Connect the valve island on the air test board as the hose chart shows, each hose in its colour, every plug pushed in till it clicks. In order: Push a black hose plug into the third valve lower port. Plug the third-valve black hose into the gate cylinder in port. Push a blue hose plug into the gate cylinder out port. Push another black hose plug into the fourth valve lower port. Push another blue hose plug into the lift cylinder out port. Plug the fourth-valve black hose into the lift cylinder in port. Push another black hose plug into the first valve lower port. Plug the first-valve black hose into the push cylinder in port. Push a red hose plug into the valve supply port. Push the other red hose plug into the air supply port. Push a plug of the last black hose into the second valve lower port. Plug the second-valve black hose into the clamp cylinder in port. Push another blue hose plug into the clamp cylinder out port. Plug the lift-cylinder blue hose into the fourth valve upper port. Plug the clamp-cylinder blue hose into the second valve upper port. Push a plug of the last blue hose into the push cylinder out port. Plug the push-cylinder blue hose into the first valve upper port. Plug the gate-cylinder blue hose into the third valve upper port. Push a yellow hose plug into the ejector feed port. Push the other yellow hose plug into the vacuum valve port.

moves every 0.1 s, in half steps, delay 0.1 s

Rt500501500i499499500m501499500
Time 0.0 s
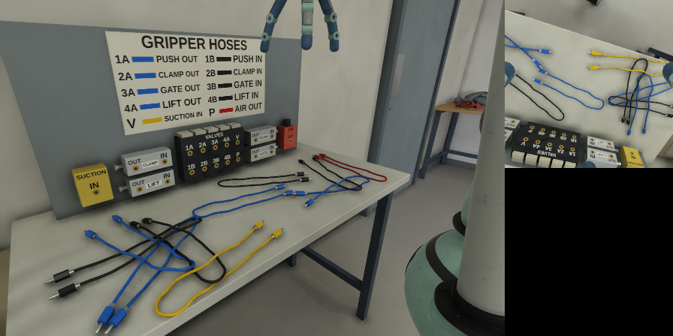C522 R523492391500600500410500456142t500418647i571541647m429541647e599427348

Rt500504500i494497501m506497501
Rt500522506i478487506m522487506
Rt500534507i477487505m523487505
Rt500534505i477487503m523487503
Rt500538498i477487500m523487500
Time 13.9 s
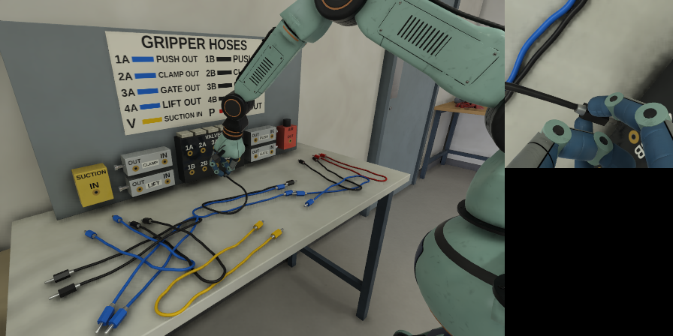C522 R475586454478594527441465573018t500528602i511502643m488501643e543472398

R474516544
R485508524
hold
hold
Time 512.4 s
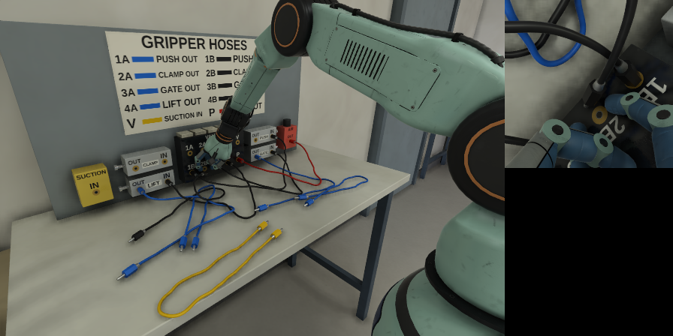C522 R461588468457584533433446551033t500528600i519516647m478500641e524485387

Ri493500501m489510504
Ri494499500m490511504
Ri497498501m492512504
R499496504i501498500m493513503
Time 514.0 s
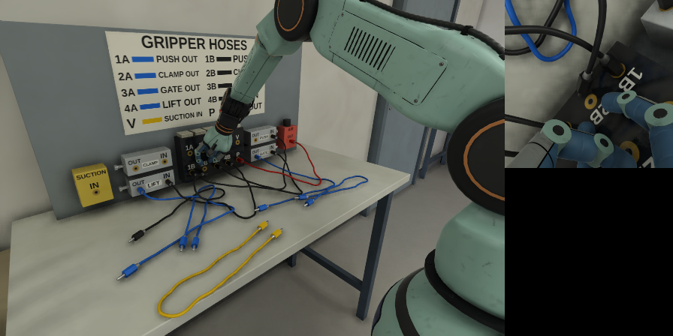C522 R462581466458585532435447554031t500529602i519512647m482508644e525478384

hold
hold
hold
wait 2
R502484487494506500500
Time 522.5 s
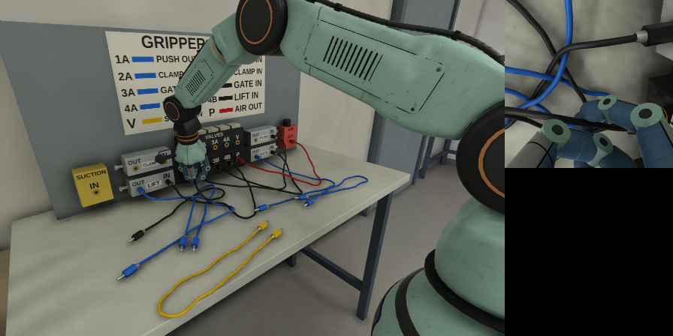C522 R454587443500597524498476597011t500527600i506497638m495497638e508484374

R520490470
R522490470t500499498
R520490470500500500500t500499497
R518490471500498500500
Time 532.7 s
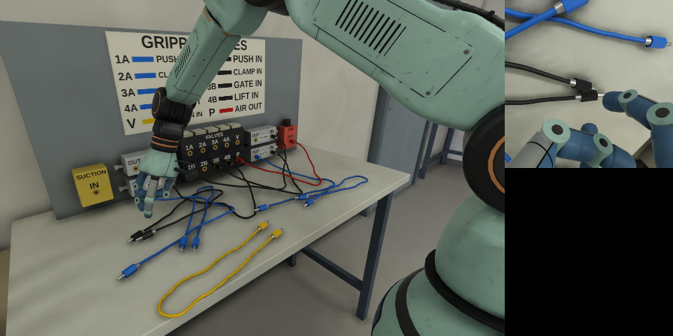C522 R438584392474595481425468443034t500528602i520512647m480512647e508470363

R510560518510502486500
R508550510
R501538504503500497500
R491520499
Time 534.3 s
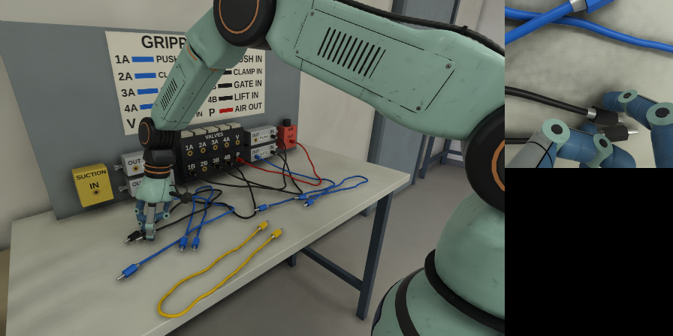C522 R436599393484598488422480441034t500528602i520512647m480511647e501482364

R504498499
hold
hold
hold
Ri493496500m506497501
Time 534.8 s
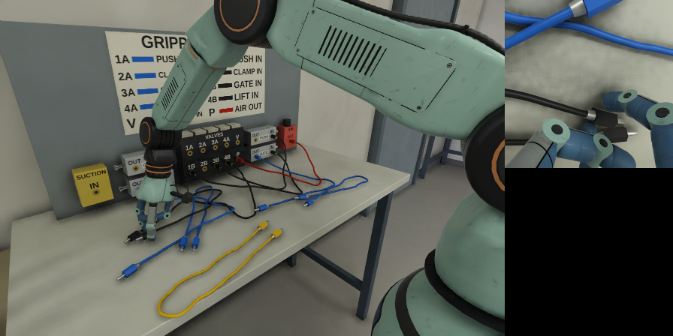C522 R436599393484598488422480441034t500528602i520512647m480511647e501481364

Ri487492493m513493493
Ri487492493m513492493
Ri487493493m513493493
Ri486496492m514496492
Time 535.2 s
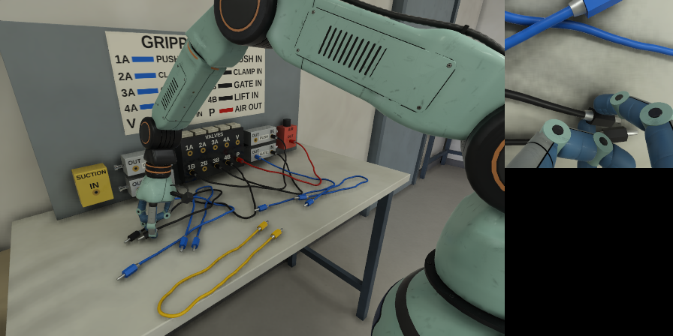C522 R436599393484598488422480441023t500528602i514505644m486505644e501481364

Ri485498492m515498492
hold
Rt500500498
Ri485499493
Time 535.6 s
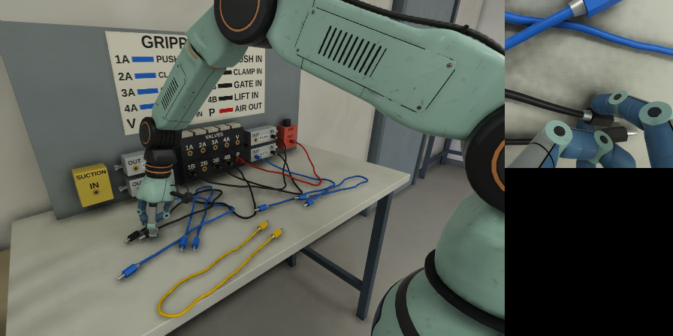C522 R436599393484598488422480441022t500528602i514504643m487504643e501481364

hold
hold
R500494500t500500502
R500486500500498500500
R502476499
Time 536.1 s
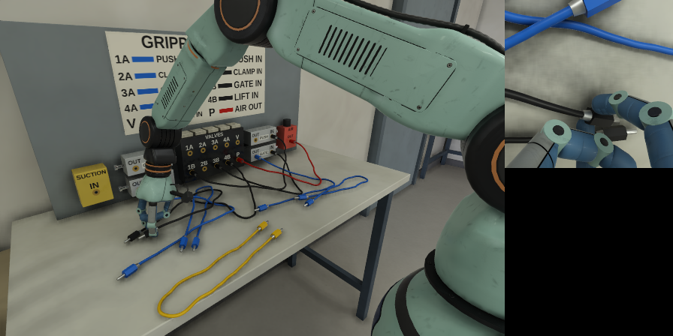C522 R436598393484598487422480441022t500528601i514504643m487504643e501481364

R502472499
R500480500t500500498
hold
hold
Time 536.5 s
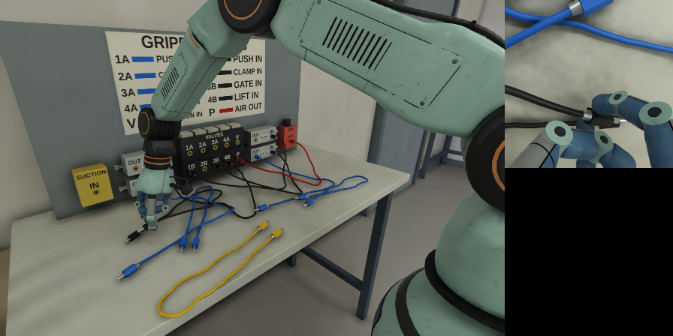C522 R436593393484598487422480441022t500528601i514504643m487504643e502478363

hold
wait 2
Rt500500502i488498499m511498499
Ri482494490m518494489
hold
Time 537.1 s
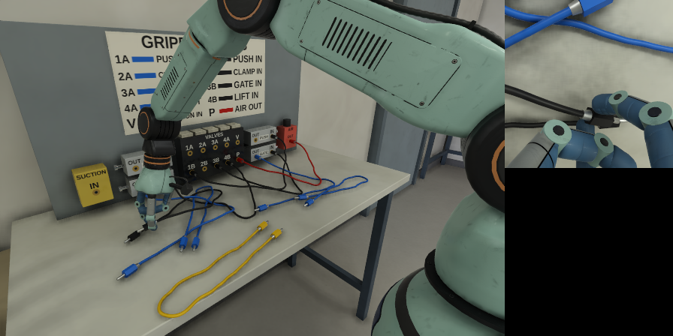C522 R436593393484598487422480441022t500528601i514504644m487504644e502478363

Rm517495488
Rt500500498i481499490m515498492
Rm514500494
hold
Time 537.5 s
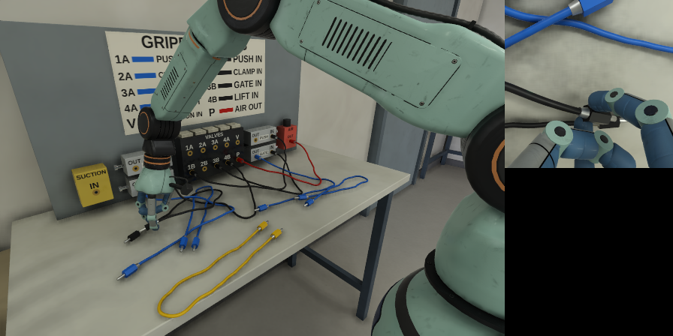C522 R436594393484598487422480441020t500528602i515500644m489500640e502478363

hold
hold
R507474496499500503500
R518448490497500505500
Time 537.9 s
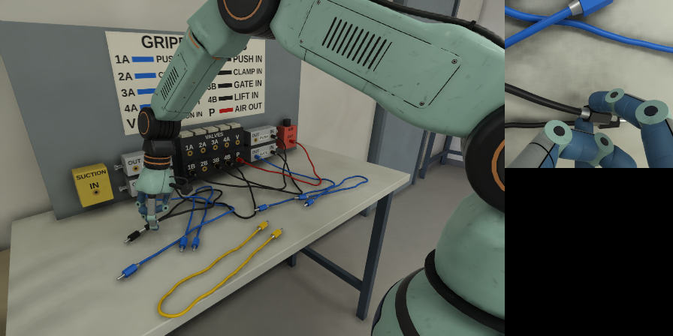C522 R436594393484598487422480441020t500528600i515500644m489501641e502478363

R538428481491496511500
R558420479485500518500
R573422493487526517500
R583426509492556513500
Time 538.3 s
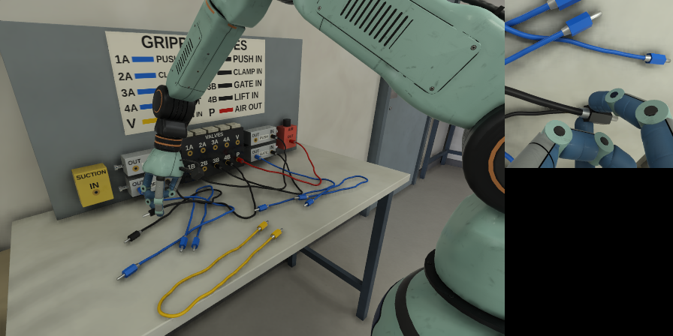C522 R444579390476595482425470442020t500528600i515500644m489501641e512463361

R585434523493572511500
R586442533494578508500
R584454546496580508500
R579466556500580506500
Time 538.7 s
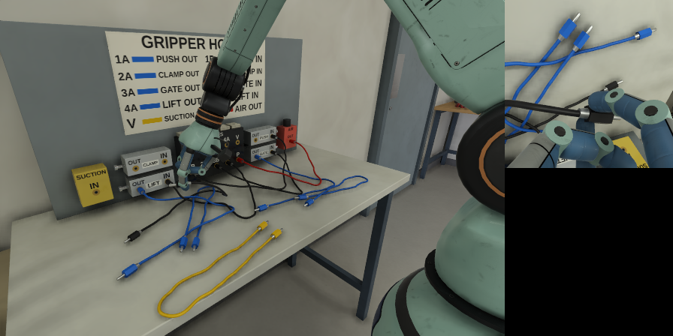C522 R462564394460591494410459487020t500528600i515500644m489502642e531445354

R570482561501578502500
R558498563499574498500
R542508558499566496500
R529512549499554496500
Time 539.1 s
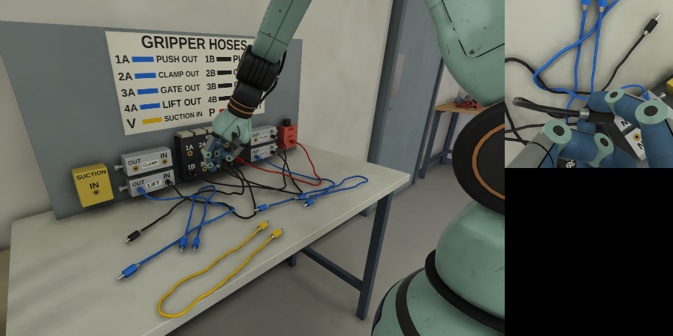C522 R478560407461590518419457539020t500528600i515500644m489503642e540439350

R523516543501546497500
R519516540501542497500
R515514539501538497500
R514520542499536496500
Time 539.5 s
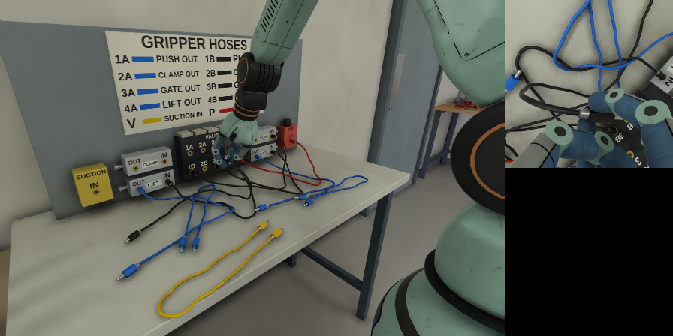C522 R484562417470591530438458566020t500528600i515500644m489503642e539441353

R507534561496530495500
R499552580494520496500
R475562586494508496500
R455566580497498497500
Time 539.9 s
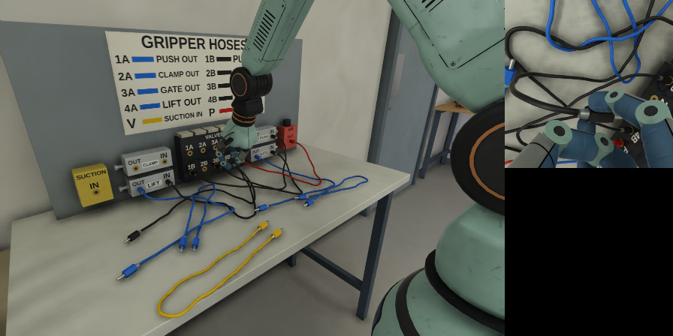C522 R486570430480592533452462579020t500528600i515500644m489503642e533449362

R441560565503488501500
R439550552506480504500
R447536536506482504500
R458524526506486504500
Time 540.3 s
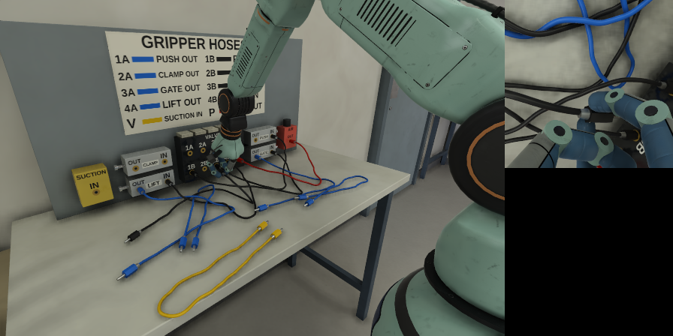C522 R475583446478593531446462576020t500528600i515500644m489503642e525465375

R475512514
hold
R499500498
hold
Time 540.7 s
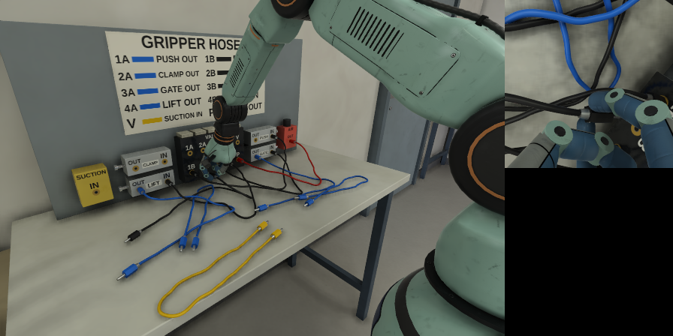C522 R469586449475592531443460571020t500528600i515500644m489503642e522471377

hold
hold
hold
R486508515
R472514530500498500500
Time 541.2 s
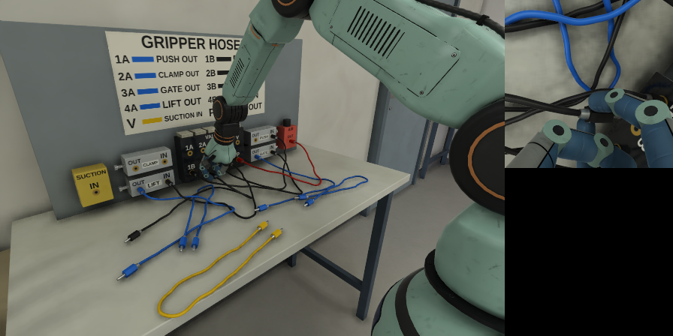C522 R469586449475591532443459571020t500528600i515500644m489503642e522470377

R468516536
R473514532
R485508518
R494502506
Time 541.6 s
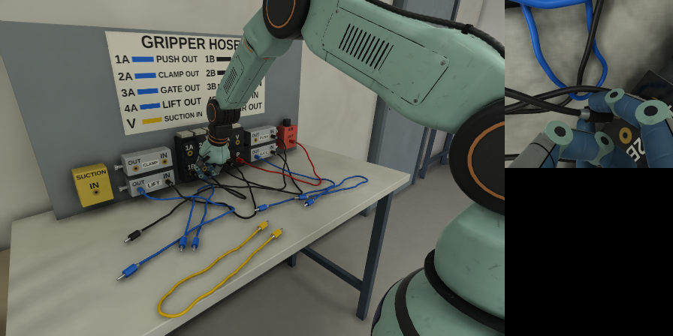C522 R463589456474592531442460571020t500528600i515500644m489503642e519479381

hold
hold
hold
hold
hold
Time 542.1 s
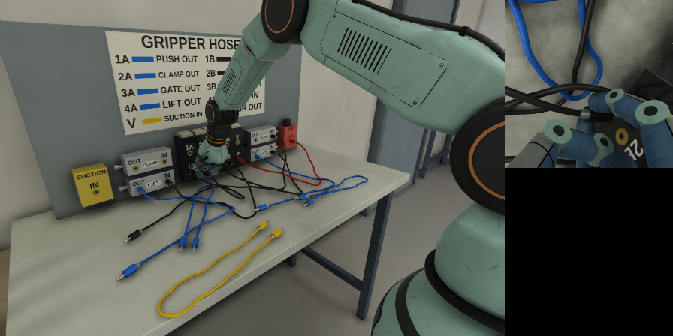C522 R462590457474591531442459571020t500528600i515500644m489503642e519480381

R506494513
R511488526
R511490532
R507494529
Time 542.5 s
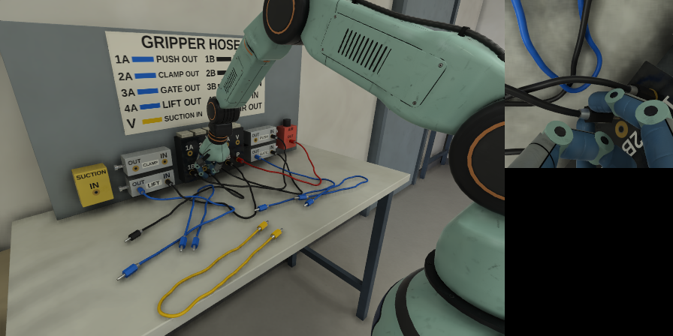C522 R464588460474591531442459571020t500528600i515500644m489503642e520480382

R504498518
hold
hold
hold
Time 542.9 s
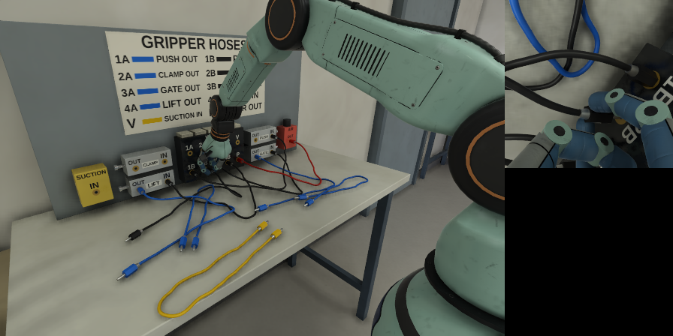C522 R465588464474591531442459571020t500528600i515500644m489503642e521482384

hold
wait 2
R503502501
R503504503
hold
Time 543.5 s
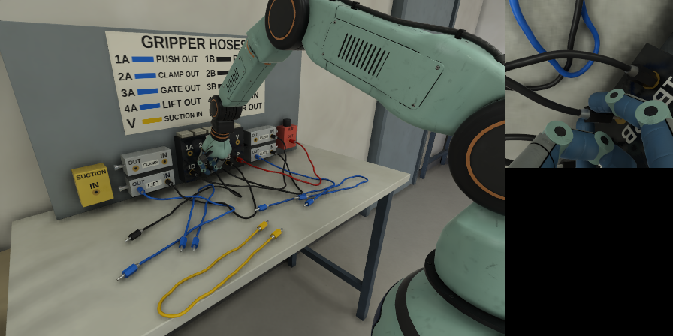C522 R465588464474591531442459571020t500528600i515500644m489503642e521482384

hold
hold
hold
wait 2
R501502504
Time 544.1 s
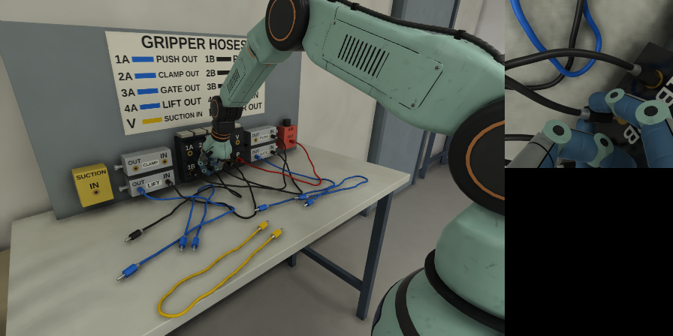C522 R465588464474591531442459571020t500528600i515500644m489503642e521482384

R500502506
R498504507
hold
R499502504
